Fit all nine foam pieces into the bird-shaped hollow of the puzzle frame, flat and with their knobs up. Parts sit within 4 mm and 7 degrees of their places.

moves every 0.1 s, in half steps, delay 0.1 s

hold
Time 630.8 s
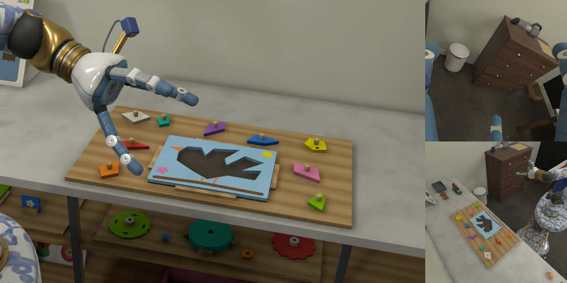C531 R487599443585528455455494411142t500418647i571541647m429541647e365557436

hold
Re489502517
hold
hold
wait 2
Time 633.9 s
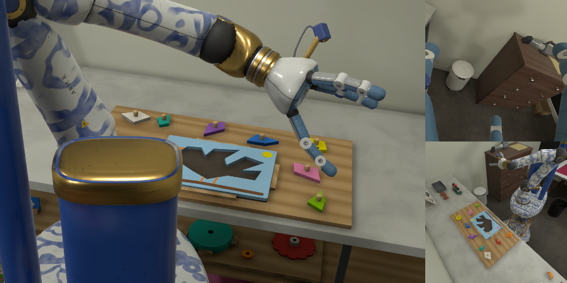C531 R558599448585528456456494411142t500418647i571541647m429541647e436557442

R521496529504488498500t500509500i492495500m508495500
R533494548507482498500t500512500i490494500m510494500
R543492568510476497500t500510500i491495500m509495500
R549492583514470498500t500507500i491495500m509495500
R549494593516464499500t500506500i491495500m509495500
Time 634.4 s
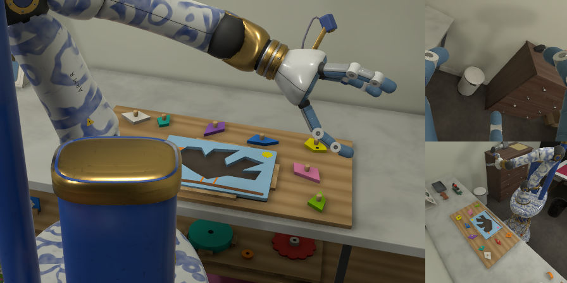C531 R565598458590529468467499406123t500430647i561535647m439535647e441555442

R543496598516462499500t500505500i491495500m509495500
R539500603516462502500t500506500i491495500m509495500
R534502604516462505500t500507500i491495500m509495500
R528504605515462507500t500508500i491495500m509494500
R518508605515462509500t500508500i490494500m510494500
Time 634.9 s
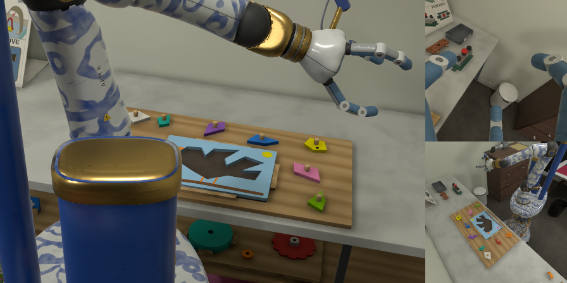C531 R577598486594533503499513401097t500440647i548528647m452528647e453550444

R512514605514460511500t500508500i490494500m510494500
R506518603512460514500t500508500i490494500m510494500
R499522603511460519500t500508500i489494500m511494500
R489526600510462520500t500510500i489494500m511494500
R483532595507462523500t500512499i495497499m505497499e538498536
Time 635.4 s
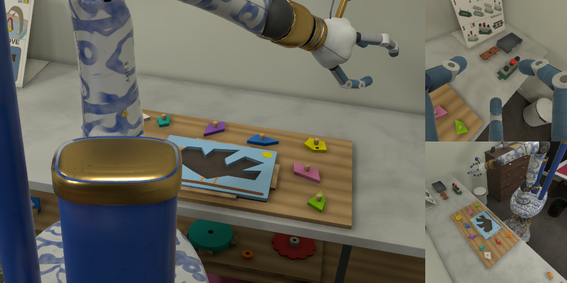C531 R580603516582541539530526408067t500452647i533519647m467519647e467548448

R475538589504462528500t500512499i495497499m505497499e539500538
R469546580501464531500t500513500i497498500m503498500
R461554571496466535500t500502500i494497499m506497499
R458560561490468535500t500512496i481489492m519489492
R456570544482472537500t500503500i499500500m501500500
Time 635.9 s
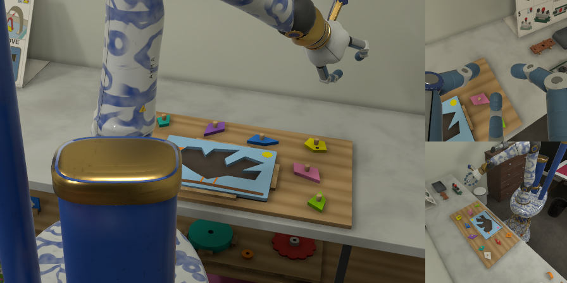C531 R572615539552558562550538422043t500469647i525514647m475514647e480548455

R452576529476476537500t500509498i493496497m507496497
R457578510470482535500t500498502i509505504m491505504
R463578492463488532500e555516524
R472568474453496525500e544516528
R486554456447502517500
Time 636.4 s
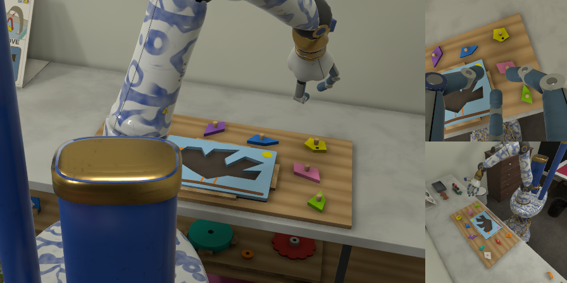C531 R559637545517584551552537423034t500473646i521512646m479512646e496552461

R504540445445510503500
R523528440447516490500
R533518450457516480500
R535514464468514476500
R529512479480510480500
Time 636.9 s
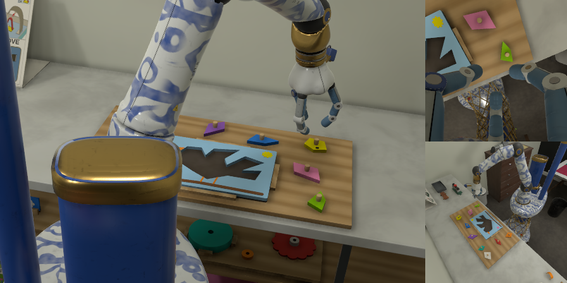C531 R562648531520598507542498409039t500472646i524514647m476513647e501555470

R517508491489506484500
R508504496495502491500
hold
hold
hold
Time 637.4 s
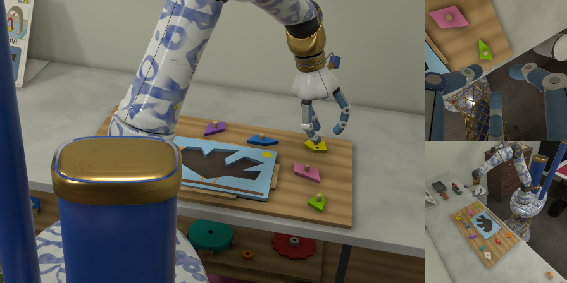C531 R567650527531595496536484408039t500472646i524514647m476513647e501556473

R500506500e502508497
R500520500e502520497
R500534500e501534498
R500544500e502542501
R500552500e502544504
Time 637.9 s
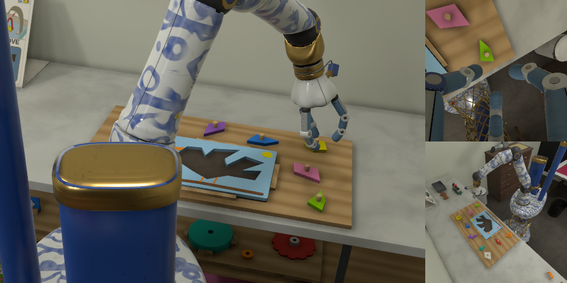C531 R567656527531595496537484408039t500472646i524514647m476513647e501560473

R500548500e500542503
R500540500e500540500
R500538500e500540500
R500538500e500540500
R499538502e500540500
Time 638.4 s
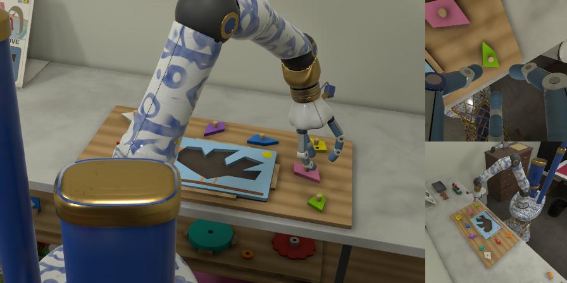C531 R567668527531595496536484408039t500472646i524514647m476513647e501572474

R500536500e500540500
R500538500e500540500
R500540500e500540500
R500540500e500540500
R500534500e498540499
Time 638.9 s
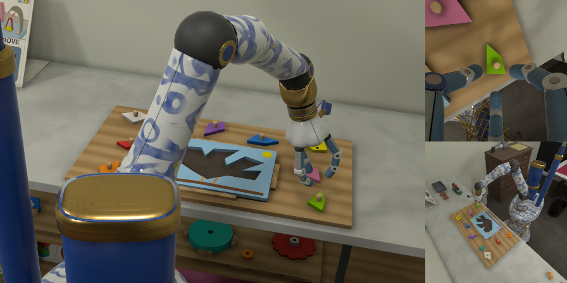C531 R567679527531595496536484408039t500472646i524514647m476513647e501583474

R500522500e496534495
hold
hold
hold
hold
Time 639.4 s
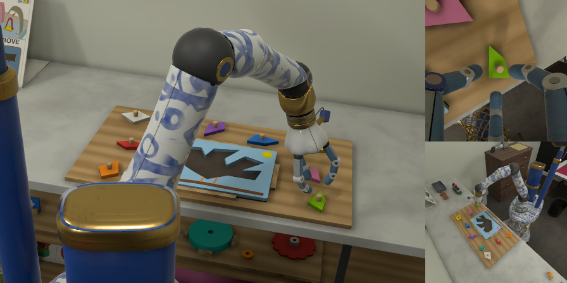C531 R567683527531595496536485408039t500472646i524514647m476513647e501589473

hold
R508510496t500503500i497498500m503498500
R516520492t500509500i492495500m508496500
R517524491500498500500t500512500i489494500m511494500
R513524493t500512500i489494500m511494500
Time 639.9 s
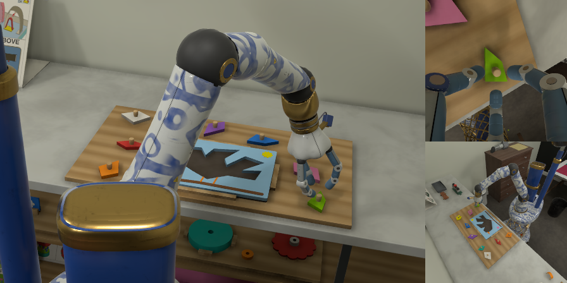C531 R569686526531595496537484408029t500477647i520511647m480511647e502590473

R507528498t500502499i497498498m503498498
R503528500t500504498i495497497m505497497
R500518500t500503500i497498500m503499500
Rt500503499i496498499m504498499
Rt500501500
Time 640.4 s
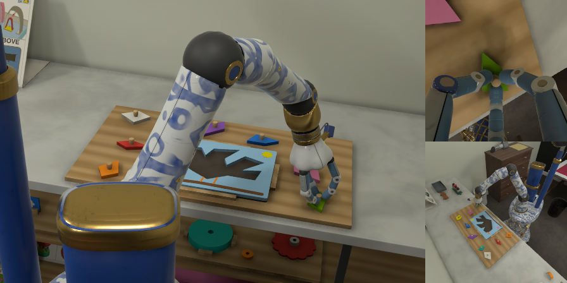C531 R571691526531595497537485408010t500487645i511506646m489507646e505591475

Rm503497498
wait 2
R500488500
R497474500500498500500
R489464504500490500500m503499499
R476462512499482502500
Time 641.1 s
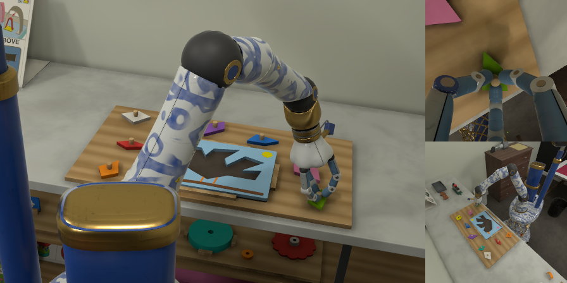C531 R570689526531595497538485409010t500486646i511506645m489506646e504591474

R460466520500468503500
R444474527500456503500
R433486532499446504500
R428496538499440504500
R426500537499440504500
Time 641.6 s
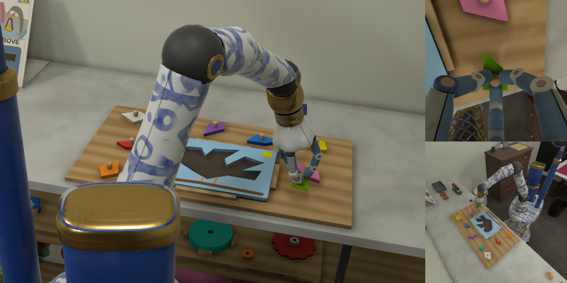C531 R558681532529595507566485427010t500486646i511506645m489506646e496586469

R425498538499438504500
R425500538499438504500
R425500538499438504500i498499499
R425500538498438506500
R428500538498440506500
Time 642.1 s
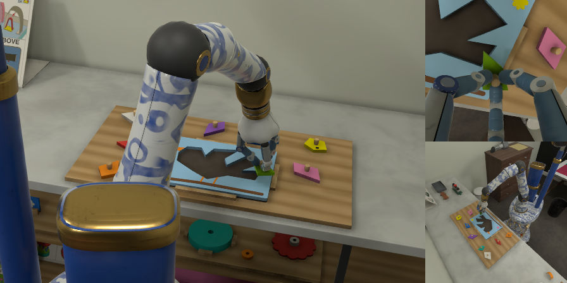C531 R537681543519596519596485476010t500486646i511506645m489506646e491585467

R436500534499448504500t500502499e509502502
R448500528500458503500m502498499
R464506520499470502500
R477512513499480502500
R488518506
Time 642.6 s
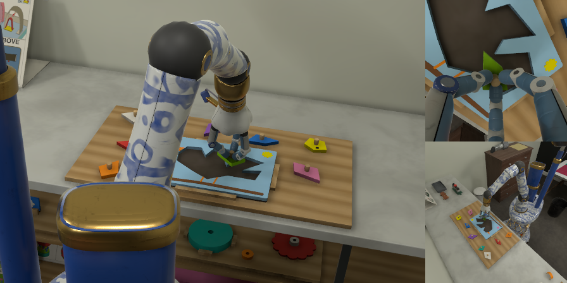C531 R521682551508597523597487520009t500486645i511506645m489506646e492585468

R496522502
R500514500
hold
hold
R500500500
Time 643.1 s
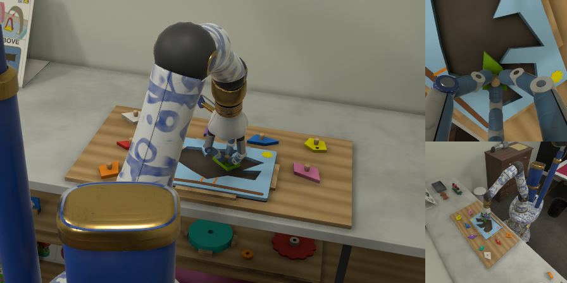C531 R520685552507597523596488524009t500486645i511506645m489506646e494586469

R500502500500498500500
R500504500497496500500
R502508501496494499500i499498500
R502512501
R500514500
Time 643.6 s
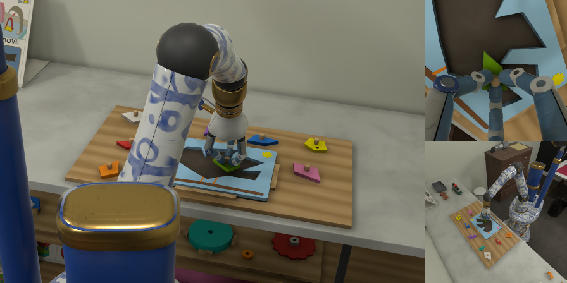C531 R520687552506597522595488527009t500486645i511506646m489506646e495586470

R500512500
R500510500
R500510500
R503510500
R503506500
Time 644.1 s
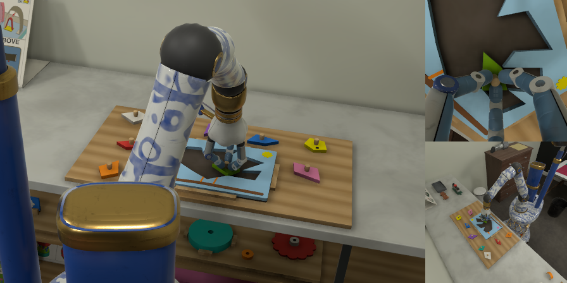C531 R520690552506597522595488527009t500486645i511506646m489506646e496587472

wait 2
R500500500t500501500i499499499m501499499
R500498500t500499500i499500500m500499500
R500494500i501501500m499501500
R500490500t500498500i502501500m498501500
R500478500t500498500i503501500m498502500
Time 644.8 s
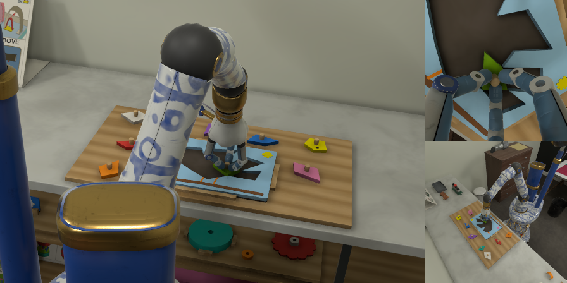C531 R520690552506597522595488527010t500485646i511506646m489506646e496587472

R503468500500502500500t500497500i503502500m497502500
R516466499508504496500t500492500i508505500m492505500
R533470500520508490500t500493501m492504501
R554476499531514483500
R574484499536518480500i503502501m497502501
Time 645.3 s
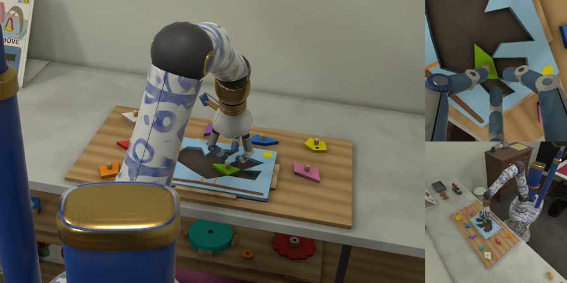C531 R524683552511595528596483523026t500478646i518510646m482510646e492585467

R592492502532522482500t500499500
R603498504524524485500
R608500507508524496500
R608500507494522508500
R595506507484520518500e579536535
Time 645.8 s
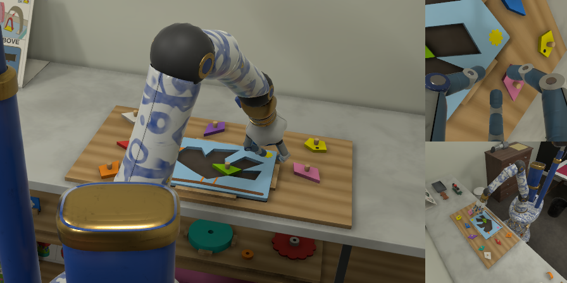C531 R549680553529585544595468498032t500476646i521512647m480512647e495585466

R578514507479516521500e582544538
R558524504481512518500
R535528504487506513500
R516518502494504508500
hold
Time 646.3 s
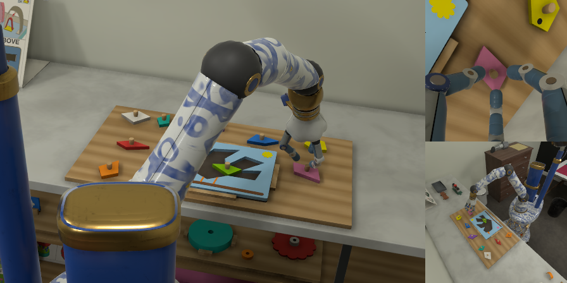C531 R568685554519594527598484490032t500476646i521512647m479512647e513596475

hold
hold
R500510500500498497500t500502500i497499500m503498500
R500520500t500508500i492496500m507496500
R500524500501498498500t500511500i489494500m510494500
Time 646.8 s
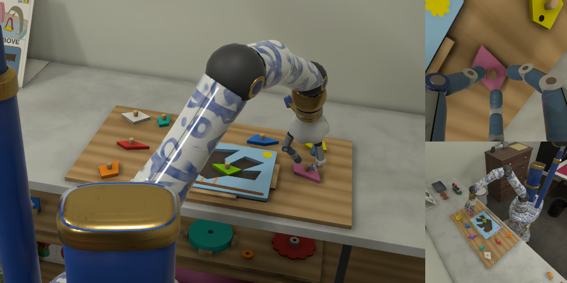C531 R568686554518595526598484489031t500476646i521512647m480512647e514596476

R500524500t500501500i497498499m503498499
R500514500t500503498i494497497m506497497
Rt500504500i497498500m503498500
Rt500503500i496498499m504498499
R500500500t500502500i497498499m503498499
